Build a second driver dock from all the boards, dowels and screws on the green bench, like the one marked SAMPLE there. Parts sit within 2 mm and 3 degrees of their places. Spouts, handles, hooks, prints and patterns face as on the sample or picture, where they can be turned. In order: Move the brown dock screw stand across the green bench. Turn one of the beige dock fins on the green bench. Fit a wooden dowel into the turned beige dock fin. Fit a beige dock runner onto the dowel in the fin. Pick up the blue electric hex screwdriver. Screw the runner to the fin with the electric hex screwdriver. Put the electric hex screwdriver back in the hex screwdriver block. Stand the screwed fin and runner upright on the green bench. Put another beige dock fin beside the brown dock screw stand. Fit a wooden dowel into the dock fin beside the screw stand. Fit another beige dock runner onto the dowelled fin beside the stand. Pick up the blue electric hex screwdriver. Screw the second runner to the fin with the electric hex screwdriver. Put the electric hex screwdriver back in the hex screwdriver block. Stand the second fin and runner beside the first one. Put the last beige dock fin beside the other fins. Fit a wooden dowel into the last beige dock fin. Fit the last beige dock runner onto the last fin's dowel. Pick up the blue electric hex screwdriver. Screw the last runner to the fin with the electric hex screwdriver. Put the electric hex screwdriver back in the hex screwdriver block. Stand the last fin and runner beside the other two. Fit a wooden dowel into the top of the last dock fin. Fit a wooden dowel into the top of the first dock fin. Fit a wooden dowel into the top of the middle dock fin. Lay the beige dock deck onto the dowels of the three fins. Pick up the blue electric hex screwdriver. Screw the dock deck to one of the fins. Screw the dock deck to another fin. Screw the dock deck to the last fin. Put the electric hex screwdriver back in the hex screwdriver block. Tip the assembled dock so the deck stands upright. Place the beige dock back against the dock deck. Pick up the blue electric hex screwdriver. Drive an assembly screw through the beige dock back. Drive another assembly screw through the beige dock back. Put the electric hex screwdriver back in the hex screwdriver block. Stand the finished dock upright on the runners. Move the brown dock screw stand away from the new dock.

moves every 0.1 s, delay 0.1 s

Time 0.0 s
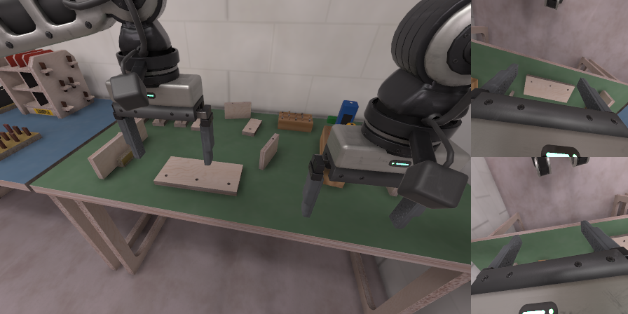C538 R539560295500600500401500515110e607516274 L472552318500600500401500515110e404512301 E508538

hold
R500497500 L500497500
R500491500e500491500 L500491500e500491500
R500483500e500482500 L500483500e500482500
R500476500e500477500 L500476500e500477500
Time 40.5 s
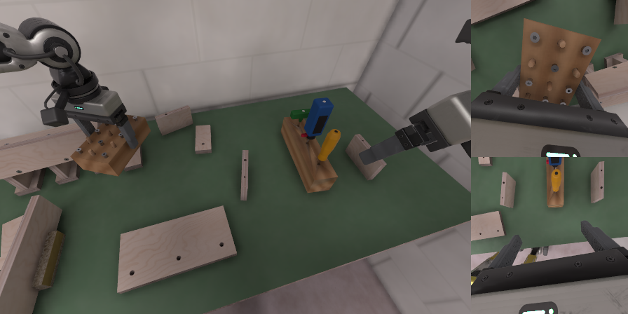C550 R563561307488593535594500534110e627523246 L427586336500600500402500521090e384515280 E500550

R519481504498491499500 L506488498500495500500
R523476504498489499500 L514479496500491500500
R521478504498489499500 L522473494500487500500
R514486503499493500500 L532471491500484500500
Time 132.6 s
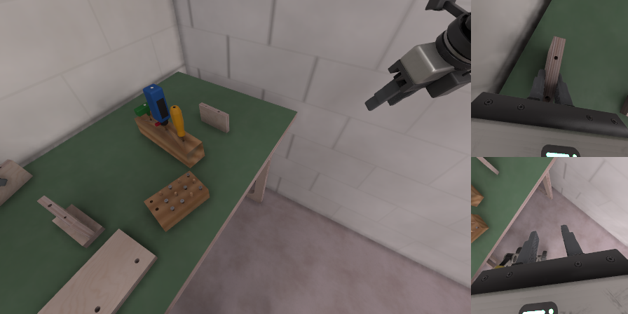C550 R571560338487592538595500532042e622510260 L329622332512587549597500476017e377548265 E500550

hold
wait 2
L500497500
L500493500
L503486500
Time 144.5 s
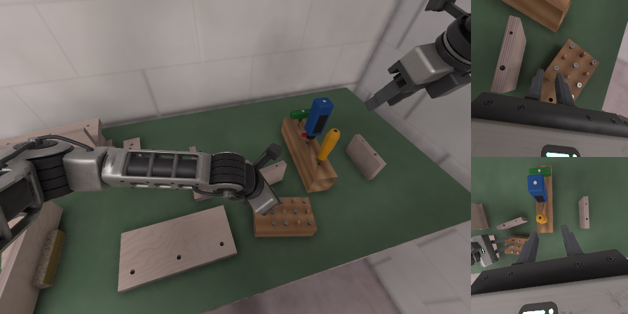C550 R571560338487592538595500532042e622510260 L523617316552582524543499410022e423564298 E500550

L500505500501500500500
hold
hold
hold
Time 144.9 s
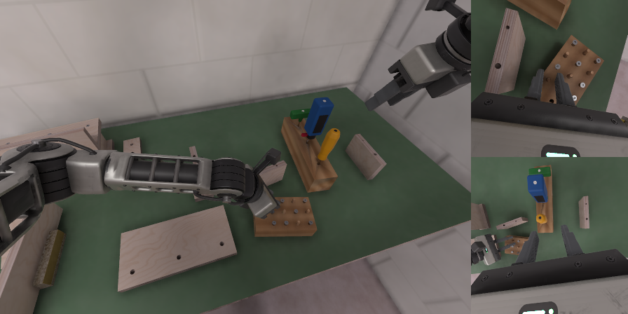C550 R571560338487592538595500532042e622510260 L523619316552582525543500410022e424564298 E500550

L500500500500500500478
hold
hold
hold
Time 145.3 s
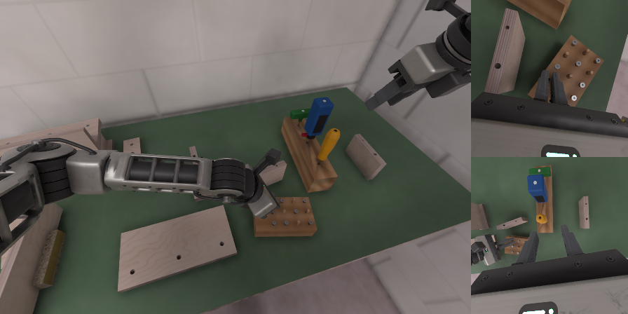C550 R571560338487592538595500532042e622510260 L523619316552582525543500410006e424564298 E500550

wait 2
L500498501
L500495501
L499488501
L497481502
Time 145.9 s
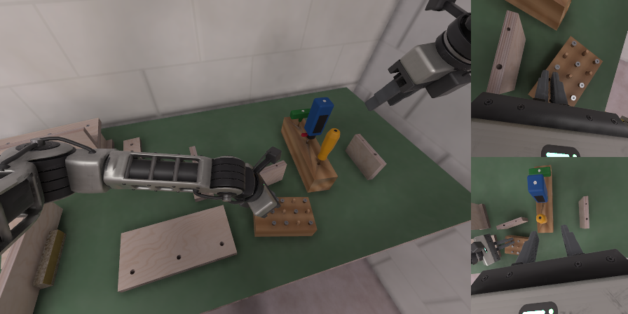C550 R571560338487592538595500532042e622510260 L523617316552582525543500410006e423563299 E500550

L492476507500498500500
L484476514500495500500
L475478520500493500500
L470482525500492500500
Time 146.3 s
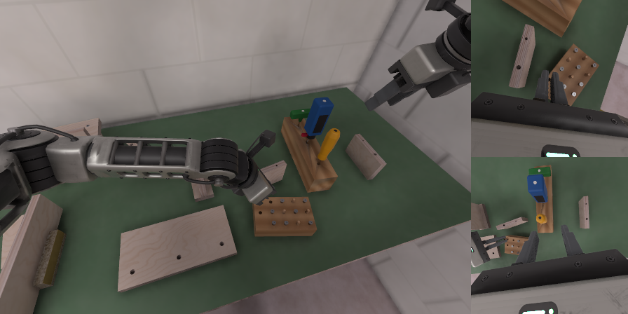C550 R571560338487592538595500532042e622510260 L517607322550582528548500412006e417558299 E500550

L472487524500492500500
L480491517500494500500
L490495509
Le498495501
